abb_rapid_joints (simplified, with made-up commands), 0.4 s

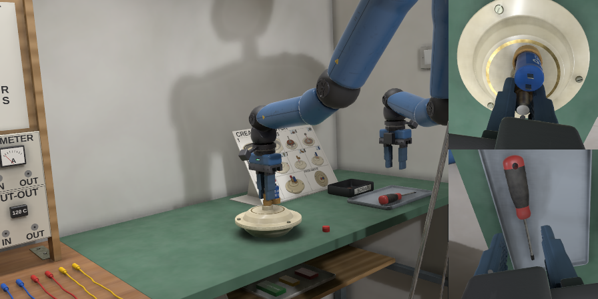R joints 53 -1 100 0 -99 -123, 290 -496 129, 0 -1 -100, 94 -35 0, 41. L joints -28 32 50 0 -82 -84, 551 -37 112, 0 0 -100, -93 37 0, 20. Torso joints 838. Base. Camera -80 1169 438, 53 -84 -14, -85 -53 -6
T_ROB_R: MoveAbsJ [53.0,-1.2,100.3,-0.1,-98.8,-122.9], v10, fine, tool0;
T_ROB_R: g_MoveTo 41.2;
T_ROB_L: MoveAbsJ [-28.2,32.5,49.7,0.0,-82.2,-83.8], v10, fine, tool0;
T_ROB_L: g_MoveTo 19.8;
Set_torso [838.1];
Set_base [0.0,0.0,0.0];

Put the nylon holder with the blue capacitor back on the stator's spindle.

T_ROB_L: MoveAbsJ [-28.2,32.2,49.8,0.0,-82.2,-83.8], v10, fine, tool0;
T_ROB_L: g_MoveTo 39.8;
Set_base [0.1,0.0,0.0];
